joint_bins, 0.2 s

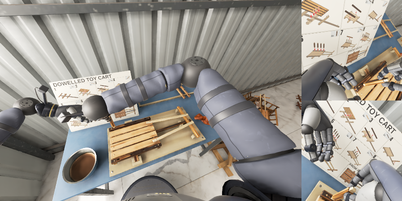R joints 98 -5 -99 102 59 -84 99, 430 160 159, 0 0 -100, 98 21 0, 0, tips 16 37 124, 16 57 125, 6 45 63, -10 43 56, -22 42 51. L joints 28 69 -29 98 121 -71 28, 442 262 153, -49 -77 -41, -84 29 47, 20, tips 15 -29 124, 21 -64 126, 4 -64 125, -12 -65 122, -28 -67 110. Torso joints 667. Base. Camera 130 -9 579, 68 -8 -73, -11 -99 0

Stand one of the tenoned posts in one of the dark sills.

124 128 129 128 125 126 127 0 128 128 128 128 128 128 128 128 128 128 128 128 128 128 128 128 128 128 128 128 128 128 53 128 128 128 128 128 128 128 128 128 128 128 128 128 128 128 129 128 128 128
